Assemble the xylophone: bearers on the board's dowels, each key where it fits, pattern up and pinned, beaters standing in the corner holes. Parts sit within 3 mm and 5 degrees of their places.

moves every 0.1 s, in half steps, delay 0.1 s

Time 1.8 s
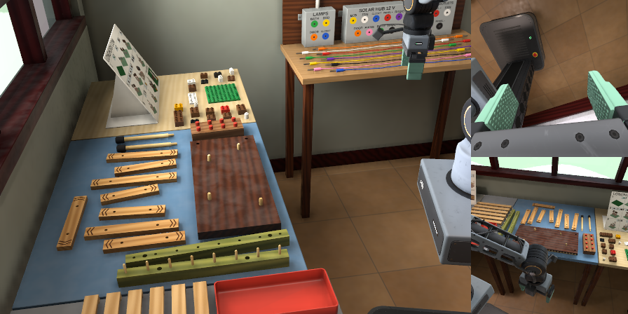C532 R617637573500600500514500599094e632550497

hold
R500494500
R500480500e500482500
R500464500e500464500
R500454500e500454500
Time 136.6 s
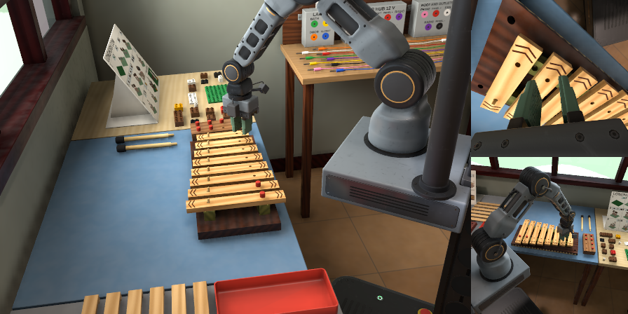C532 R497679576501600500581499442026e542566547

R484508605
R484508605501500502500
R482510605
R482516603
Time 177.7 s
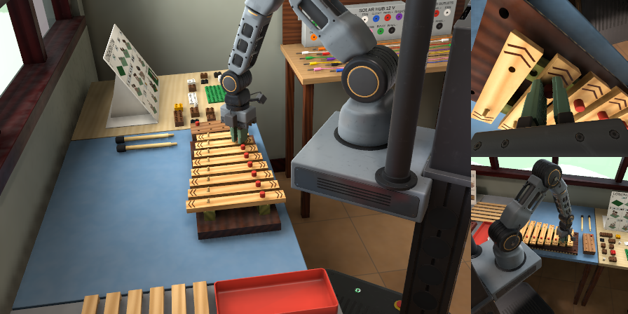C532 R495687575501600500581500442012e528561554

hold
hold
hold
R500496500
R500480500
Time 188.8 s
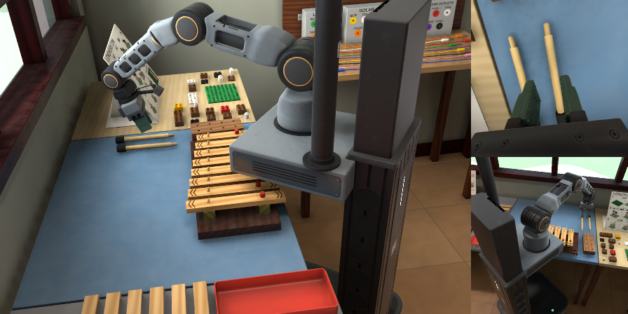C532 R419686602534594504514500401030e469594573

hold
hold
R505506495
R509514490
R506534491
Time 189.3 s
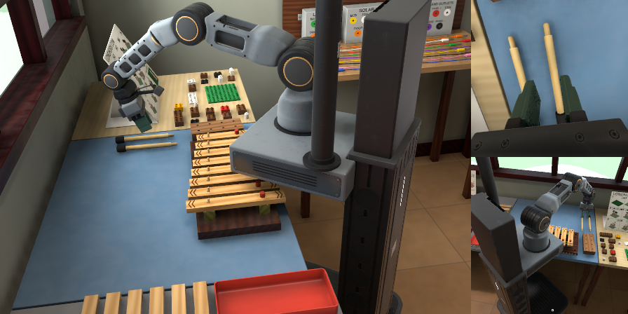C532 R419687602534594504514500401030e469593573

R503552497
R502558501
R500552500
R500544500
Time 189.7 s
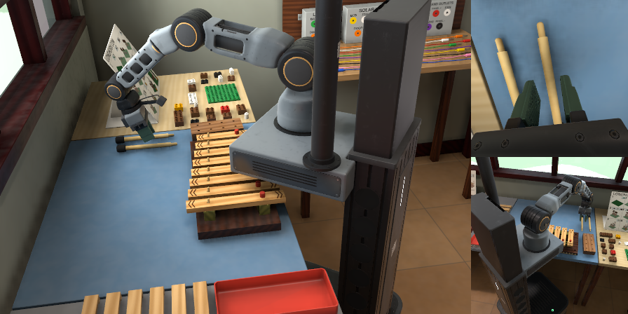C532 R420696601534594504514500401030e467599573

R500536500
R500520500
hold
hold
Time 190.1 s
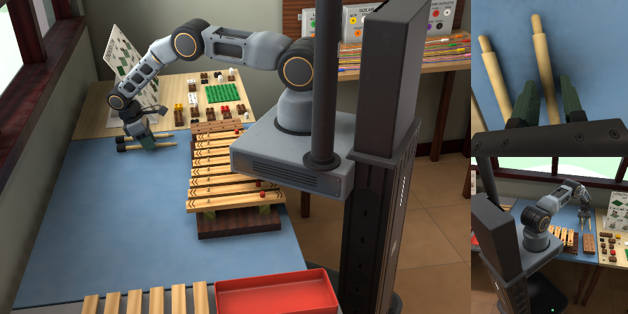C532 R420703601534594504514500401030e466605574

R500500500
hold
R500500500501500498470
hold
R500500500500500500500
hold
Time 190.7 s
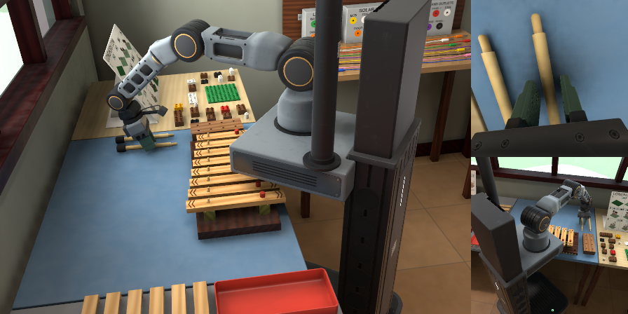C532 R420703601534594505514500401030e466605574

hold
hold
R500496500
R500488500
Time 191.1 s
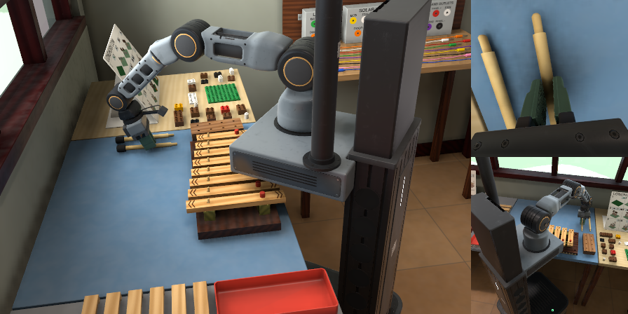C532 R420703601534594504514500401014e466605574

R506472508497494512500
R517452521494482531500
R530436533489474549500
R541430538484470558500
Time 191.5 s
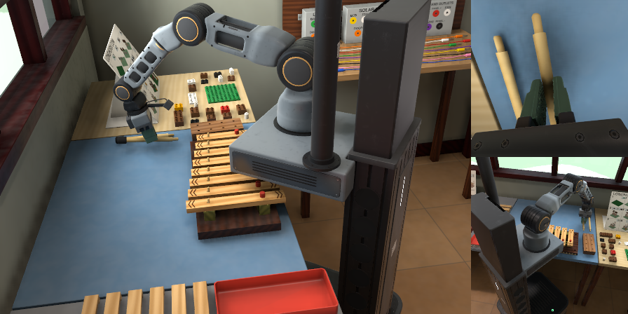C532 R422696604520598504522499402014e469594575

R547430533482474557500
R548426528480484557500
R549426519479492554500
R553430510477496554500
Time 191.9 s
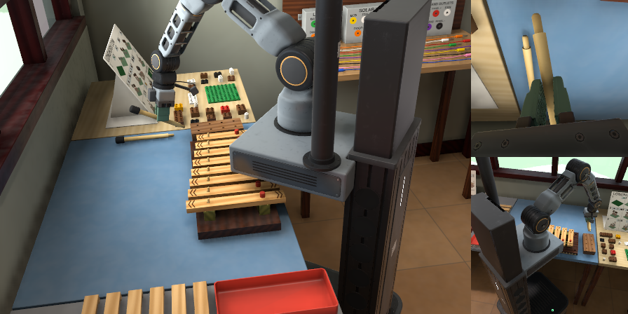C532 R432681610479597492536500407014e486570581

R556434499477498554500
R563452480477500556500
R570472463476500558500
R569496446477498562500
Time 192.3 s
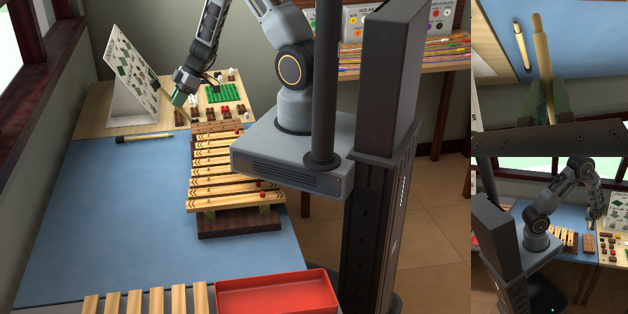C532 R445669608444580477536498407014e502558585

R563516434474498565500
R552526437477500560500
R540528453481500547500
R524522471488500530500
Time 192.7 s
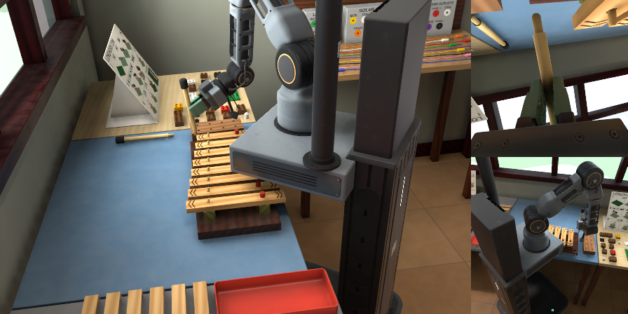C532 R458672596417545467537499407014e508564596

hold
R501502496
hold
hold
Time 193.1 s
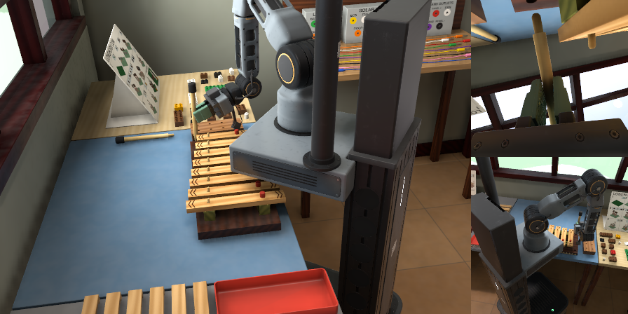C532 R460674593413536465537498407014e508571602

hold
R501508502502500499500
R503514503503500497500
R503518503
R502518501
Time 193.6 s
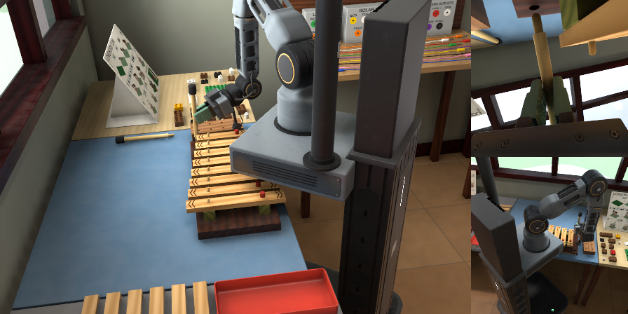C532 R460676594414537465537499407014e508572603

R500520500
R500522500
R500522500
R500518500
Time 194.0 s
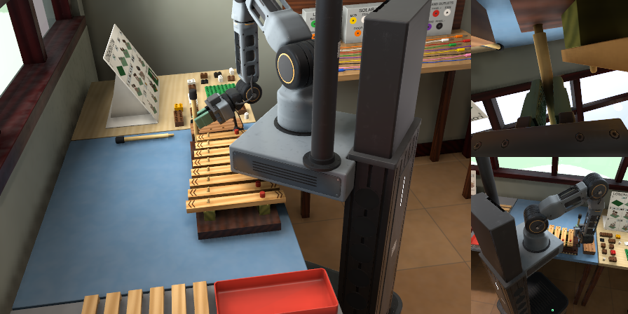C532 R460680593414537465537499407014e507576605

R500510500
hold
hold
R500502500501500498516
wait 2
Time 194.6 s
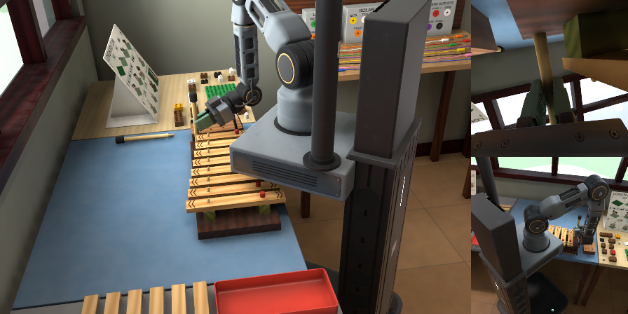C532 R460682593414537465537499407014e506578606

hold
hold
R500500500500500500500
hold
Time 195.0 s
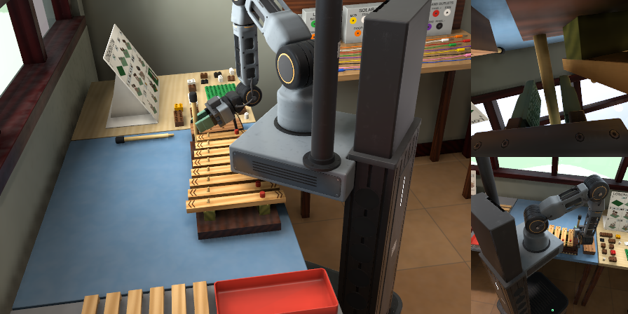C532 R460682593414538465537499407030e506578606

hold
R509496505
R526492511
R530486533505500489500
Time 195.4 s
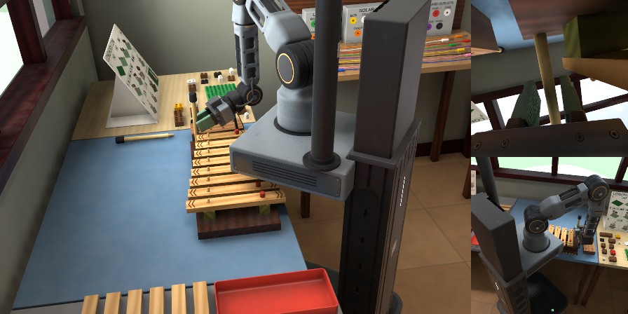C532 R461681594414538465537499407030e507578606

R522484564513500468500
R495486586519498451500
R465492590521500446500
R437502578523500444500
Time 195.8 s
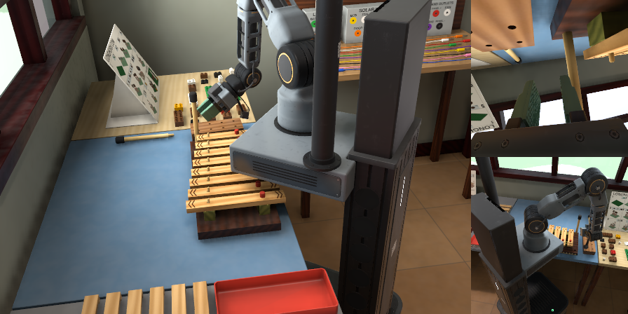C532 R464679608426560469538499407030e512569602

R422512560523500444500
R412520540523500446500
R413526524520502449500
R414528512519502453500
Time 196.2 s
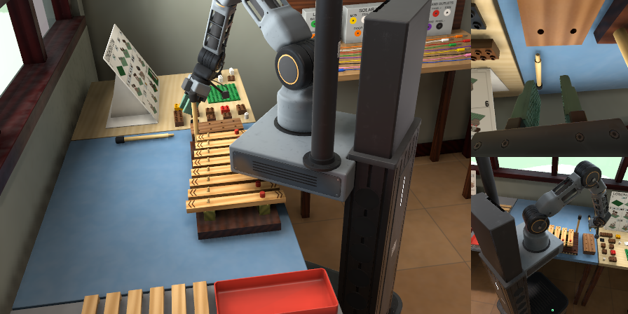C532 R450681619452585480538499407030e501566594

R418530503519506453500
R422530497517512453500
R422534489516520448500
R424536483515526444500
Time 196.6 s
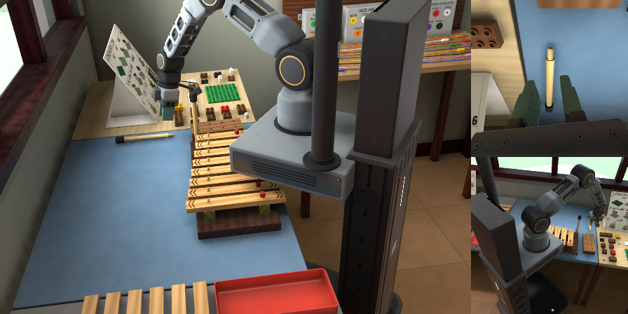C532 R432687620482598492535499406030e486575588

R435532480514526450500
R450526484510522463500
R471514492505514481500
R488506497
